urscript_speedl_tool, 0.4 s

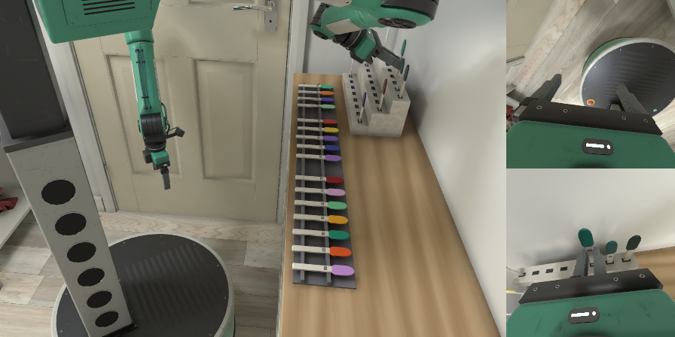R 366 413 957, 88 47 -8, -10 0 -100, 11. L -308 886 1077, 0 100 0, 47 0 -88, 110. Camera 1412, 1 62 78, 100 -1 0

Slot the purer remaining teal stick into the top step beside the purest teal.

speedl(in_tool([-0.004, 0.000, 0.003, 0.00, 0.00, 0.00]), a=5) # right
rq_move(239) # right
speedl(in_tool([0.000, 0.000, 0.000, 0.00, 0.00, 0.00]), a=5) # left
rq_move(0) # left
